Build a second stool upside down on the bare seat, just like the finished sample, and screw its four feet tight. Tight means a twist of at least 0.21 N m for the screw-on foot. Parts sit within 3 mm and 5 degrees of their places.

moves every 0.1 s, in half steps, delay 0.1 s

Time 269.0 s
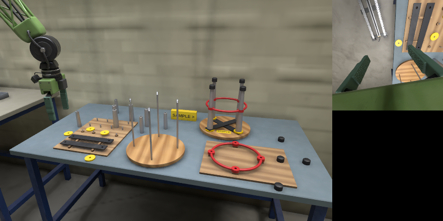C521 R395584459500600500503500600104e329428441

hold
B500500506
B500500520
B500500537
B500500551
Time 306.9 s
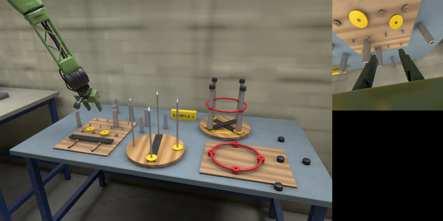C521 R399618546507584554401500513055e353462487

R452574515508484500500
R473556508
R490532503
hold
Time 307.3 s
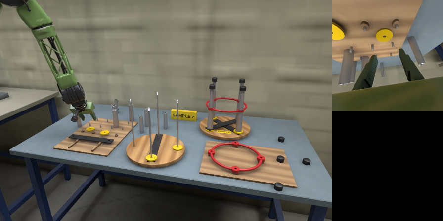C521 R391631548502581559400500503055e358470492

hold
R499498498
R500502500
R502514499500498500500
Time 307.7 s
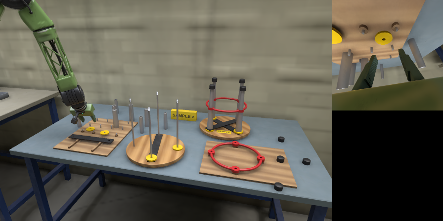C521 R391633548502581559400500503055e358472493

R502534499
R502544499
R500542500
R500532500
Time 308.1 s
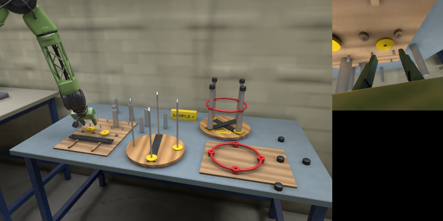C521 R391640548501581559400500502055e362479495

R500524500
R500512500
hold
R500502500500500500460
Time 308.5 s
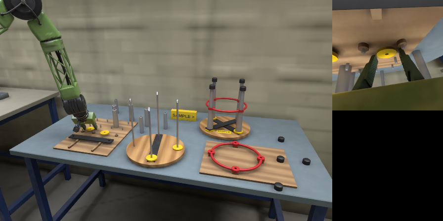C521 R391644548501581559400500502055e364481495

R500502500500500500460
R500500500500500500460
R500500500500500500490
R500500500500500500490
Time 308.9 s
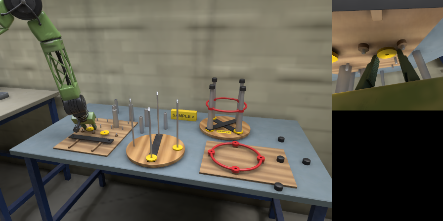C521 R391644548501581559400500502047e364481495

R501500502500500500490
hold
R500500500
hold
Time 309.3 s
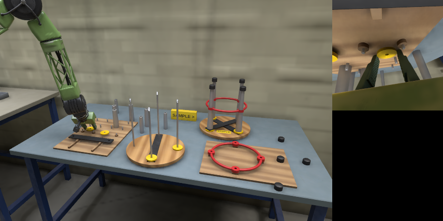C521 R391644548501581559400500502046e364482496

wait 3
R500480500
R502458499
R512438497500502500500
R527432492498506501500
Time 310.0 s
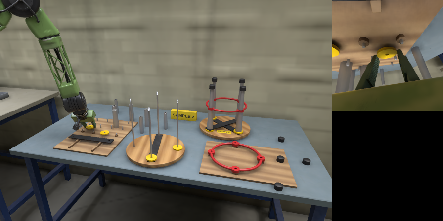C521 R391638548502581559400500503046e361475493

R553426483496518501500
R575428477494532502500
R574442475488536501500
R562454478484536502500
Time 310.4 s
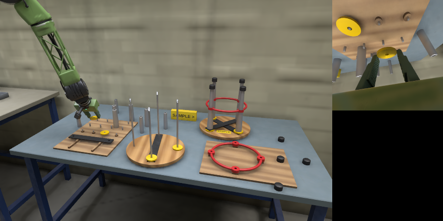C521 R404622544511583555402499520046e355464486

R547466481485532504500
R537474483487526504500
R530480487488520503500
R526482491489516505500
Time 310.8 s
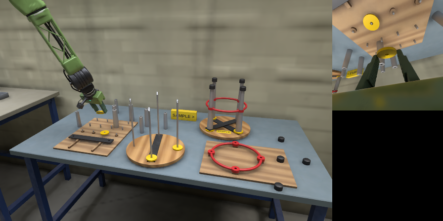C521 R413615540518588544408500539046e352460485

R522484490491516505500
R522486490493516504500
R521486492493514504500
R521486492491514505500
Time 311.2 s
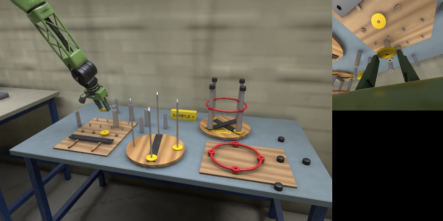C521 R419612538520592535413500550046e350458485

R522484490491514507500
R524482489493516506500
R527482486493520506500
R534478486491524507500
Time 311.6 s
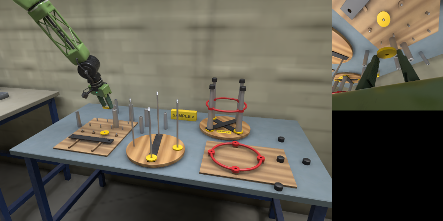C521 R424608536519594527420499559046e350457484

R543472482491528507500
R552464479493534506500
R562458476497540503500
R575454477499546498500
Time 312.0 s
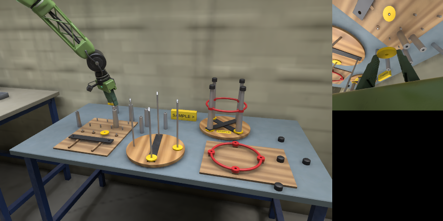C521 R433602532520596518434499575046e351457483

R583452477504550491500
R580454475506546484500
R575456477507542479500
R569462481506538477500
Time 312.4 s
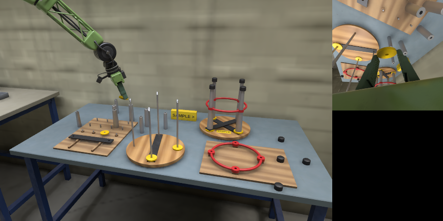C521 R451591527530595511465500594046e352458480

R561468481504534478500
R559470481502532479500
R559472481500532479500
R564474478498536480500
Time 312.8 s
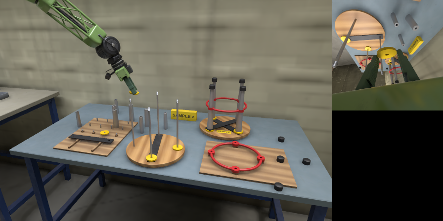C521 R465583523547588504491500600046e353458479

R573470473499538482500
R585474470498536486500
R589482469498532492500
R572494476499520496500
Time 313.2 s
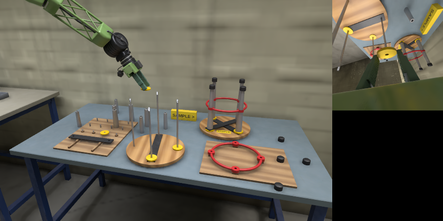C521 R482577517556582489519500598046e358464481

R548500485
R521502494
R504502499
hold
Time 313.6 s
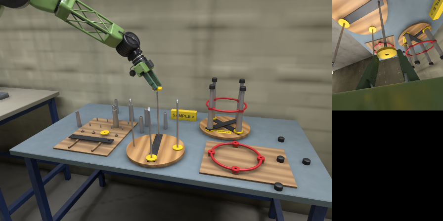C521 R493577513556581484528500596046e365472480

hold
R501508502
R501514502
R500518500
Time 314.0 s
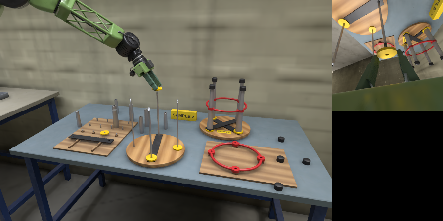C521 R493577513556581484528500596046e365472480

R500518500
R500520500
R500524500
R498536501
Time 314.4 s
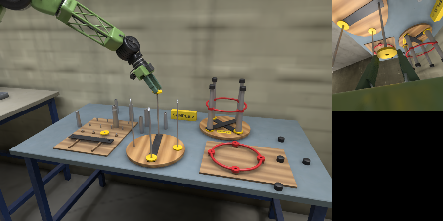C521 R493581513556581484527500596046e366473481

R498552501
R500572500
R502584499
R500594500
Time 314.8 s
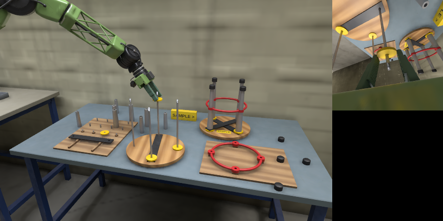C521 R493592513556581484528500596046e369479482

R500594500
R500594500
R500592500
R498592501
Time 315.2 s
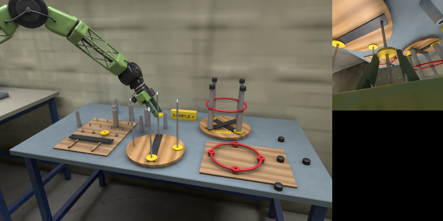C521 R493613513556581484528500596046e375490485

R498590501
R500578500
R500562500
R500542500
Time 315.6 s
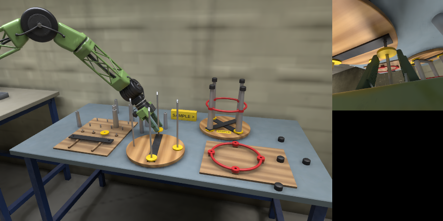C521 R493633513556581484528500596046e381503488

R500526500
R500510500
hold
hold
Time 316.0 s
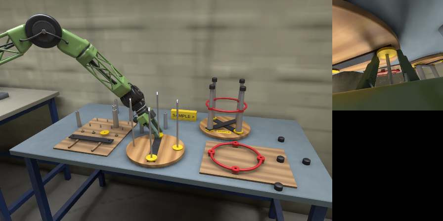C521 R493639513556581484527500596046e382507489

R500500500500502500515
R500500500500502500509
hold
hold
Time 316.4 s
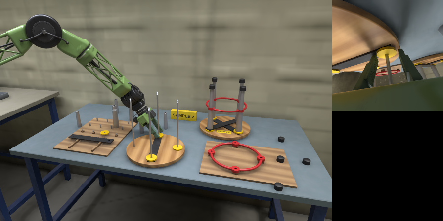C521 R493639513556581483528500596055e382507489

R496500501500498500500
R481492505500494500500
R463486510501488502500
R448482515502472506500
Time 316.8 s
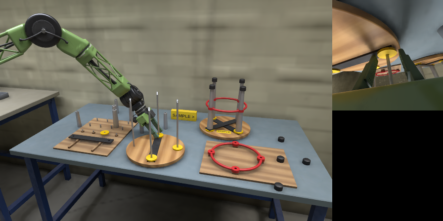C521 R491639514557581484526500596055e382505489

R444486516503460510500
R452492514501462512500
R464498512501468512500
R472500510501476510500
